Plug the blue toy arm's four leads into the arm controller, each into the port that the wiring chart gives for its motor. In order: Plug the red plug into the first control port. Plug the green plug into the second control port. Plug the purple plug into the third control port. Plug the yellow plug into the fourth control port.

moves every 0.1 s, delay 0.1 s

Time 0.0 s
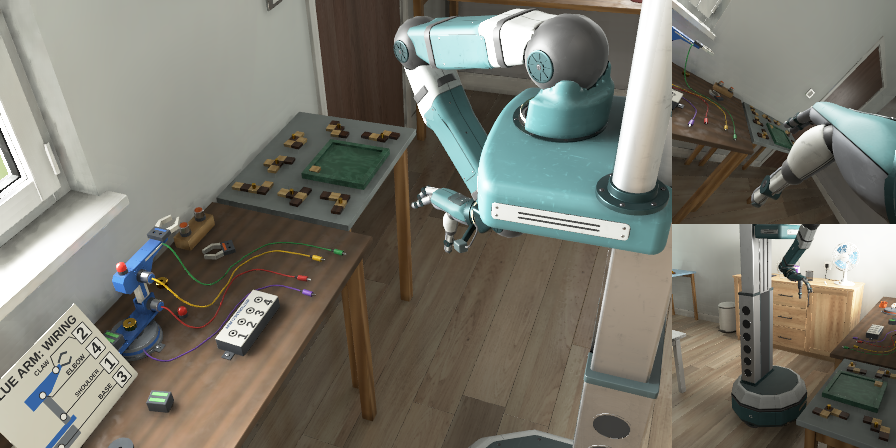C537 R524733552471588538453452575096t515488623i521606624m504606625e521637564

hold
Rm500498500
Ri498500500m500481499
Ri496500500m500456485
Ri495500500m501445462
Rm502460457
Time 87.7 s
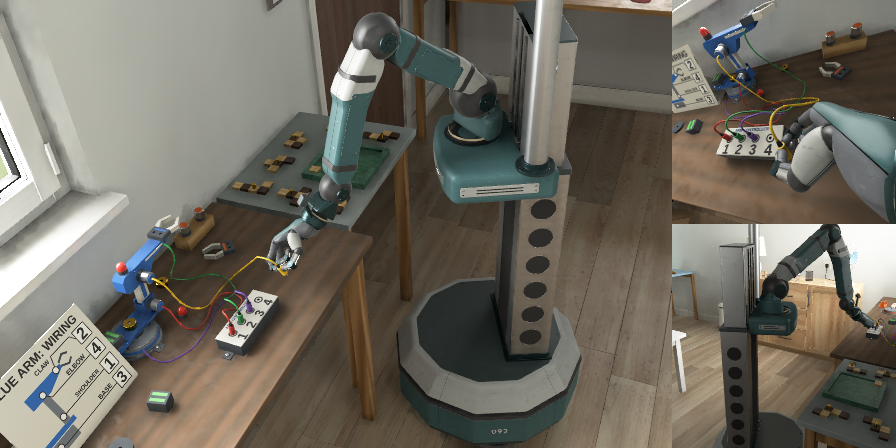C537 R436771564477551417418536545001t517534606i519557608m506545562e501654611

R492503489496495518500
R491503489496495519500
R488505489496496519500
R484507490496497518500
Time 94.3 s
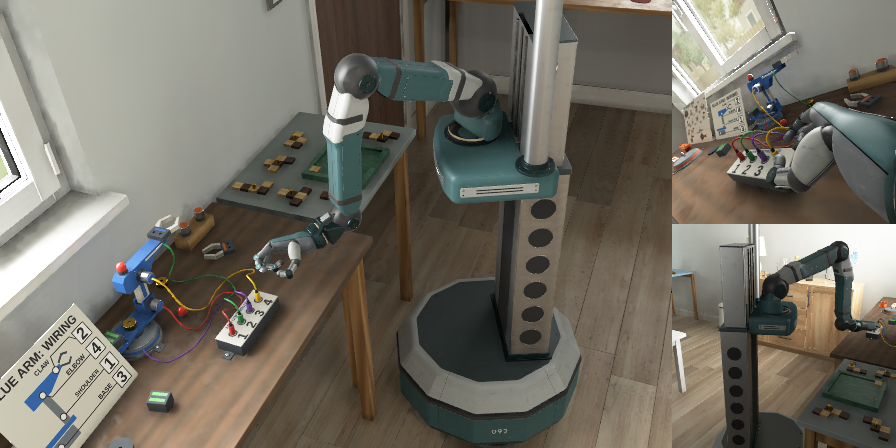C537 R435771566464534413407497538013t517527606i517567608m506543574e492668608

R541474508
R534478506499497500500
R525485504
R514493501
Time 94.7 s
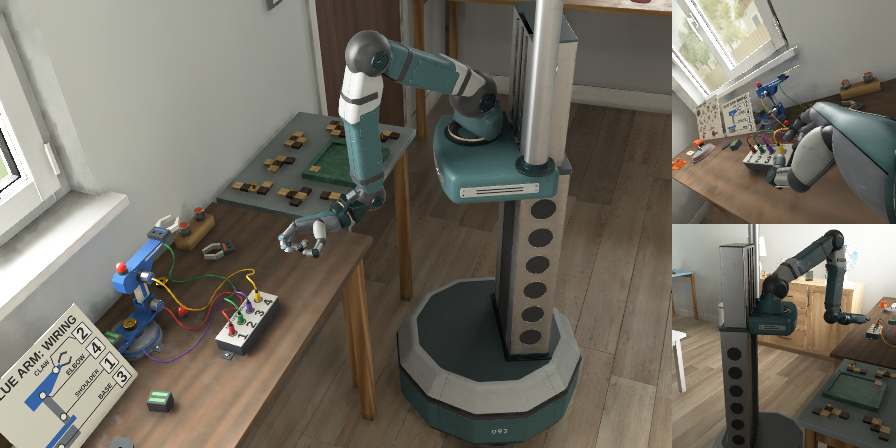C537 R451761570467534412406497535013t517527606i517567608m506543574e498658609

hold
hold
R500500499
hold
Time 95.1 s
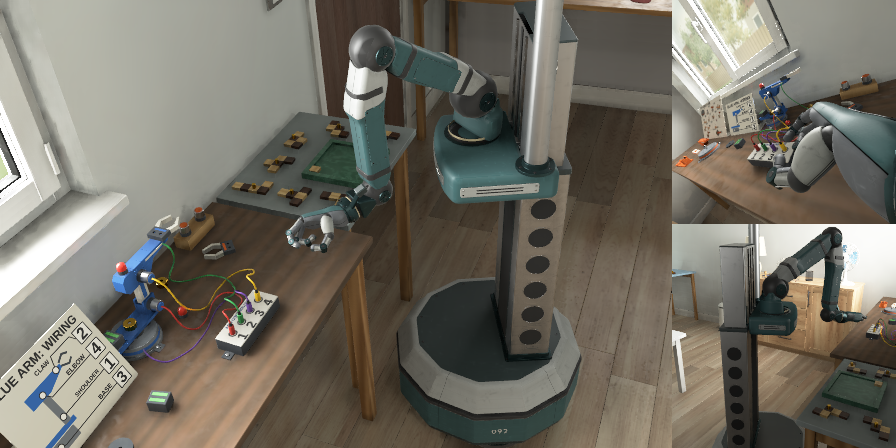C537 R452760570467534412406498534013t517527606i517567608m506543574e499658609

hold
hold
hold
hold
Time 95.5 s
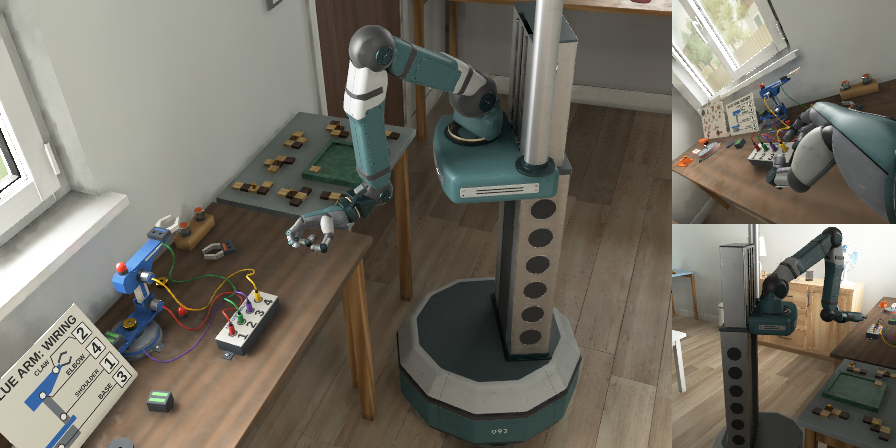C537 R452760570467534412406498534013t517527606i517567608m506543574e499658609

hold
hold
hold
hold
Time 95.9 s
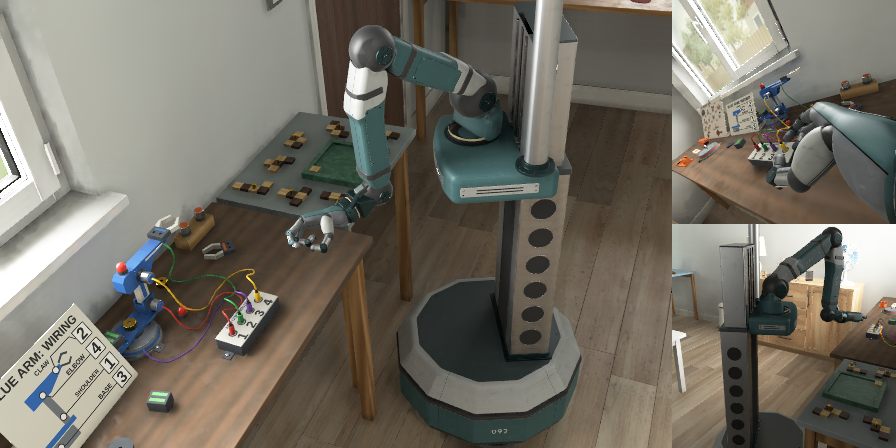C537 R452760570467534412406498534013t517527606i517567608m506543574e499658609

done
